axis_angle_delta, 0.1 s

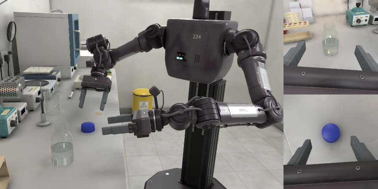R 529 -202 85, 53 25 -81, 42 -91 0, 78. L 671 39 124, 61 -77 -16, -79 -60 -14, 99. Camera 1158 529 436, -76 -58 -30, -62 79 3

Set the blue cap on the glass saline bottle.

right position: -0.1 0.0 -0.4; rotation: -0.51 0.86 -0.07 3.0
left position: 2.8 -2.6 -3.1; rotation: -0.29 0.96 0.01 4.6
